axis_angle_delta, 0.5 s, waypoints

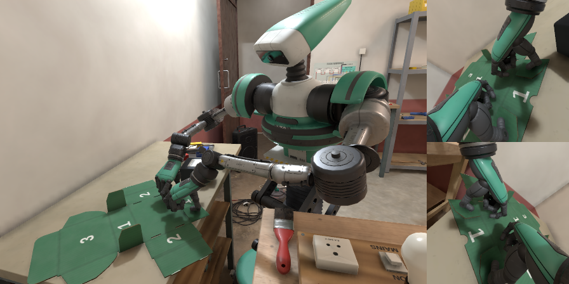R 472 -223 7, 7 3 -100, 88 48 7, 29, tips 15 16 107, 16 77 107, 6 43 75, -10 40 66, -21 39 60. L 487 -120 7, 5 -5 -100, -76 64 -7, 29, tips 16 -17 107, 16 -78 108, 6 -44 74, -10 -40 66, -21 -39 60. Base. Camera 781 479 456, -56 -77 -31, -80 60 -6

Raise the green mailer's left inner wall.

right position: 2.8 -0.9 7.0; rotation: -0.09 0.08 0.99 18.3; gripper: 3.0; thumb: 0.2 0.0 0.0; index: 0.0 0.0 0.0; middle: 0.0 0.0 0.0; ring: 0.0 0.0 0.0; little: 0.0 0.0 0.0
left position: 1.5 4.1 7.3; rotation: 0.01 0.00 -1.00 16.0; gripper: 3.0; thumb: -0.1 0.2 0.0; index: 0.0 0.0 0.0; middle: 0.0 0.0 0.0; ring: 0.0 0.0 0.0; little: -0.1 0.0 0.0
base: 0.0 0.0 0.0
